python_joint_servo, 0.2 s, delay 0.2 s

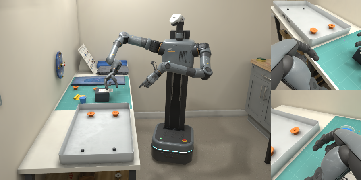R joints 95 104 -121 94 -103 15 -84, 595 -472 125, 52 43 -74, 57 -82 -8, 43, tips 17 5 124, 27 87 125, 6 44 75, -13 40 67. L joints 57 17 -52 89 -141 58 -95, 508 -242 130, -12 -68 -72, -99 7 9, 43, tips 17 -5 124, 27 -86 125, 6 -44 75, -13 -40 67. Torso joints 604. Base. Camera 2331 96 764, -92 -20 -34, -21 98 0
right.servo_j([1.653, 1.818, -2.116, 1.641, -1.793, 0.261, -1.461])
right.gripper.move(0.043)
right.move_thumb(0.017, 0.005, 0.124)
right.move_index(0.027, 0.087, 0.125)
right.move_middle(0.006, 0.044, 0.075)
right.move_ring(-0.013, 0.040, 0.067)
left.servo_j([0.997, 0.289, -0.904, 1.558, -2.463, 1.004, -1.655])
left.gripper.move(0.043)
left.move_thumb(0.017, -0.005, 0.124)
left.move_index(0.027, -0.086, 0.125)
left.move_middle(0.006, -0.044, 0.075)
left.move_ring(-0.013, -0.040, 0.067)
torso.move(0.604)
base.move(0.000, 0.000, 0.000)

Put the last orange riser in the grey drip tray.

right.servo_j([1.649, 1.823, -2.119, 1.638, -1.772, 0.253, -1.486])
right.move_middle(0.006, 0.044, 0.074)
left.servo_j([1.000, 0.282, -0.906, 1.552, -2.466, 1.005, -1.653])
left.move_index(0.027, -0.087, 0.125)
left.move_middle(0.006, -0.044, 0.074)
left.move_ring(-0.013, -0.040, 0.066)
base.move(0.054, -0.004, -0.169)
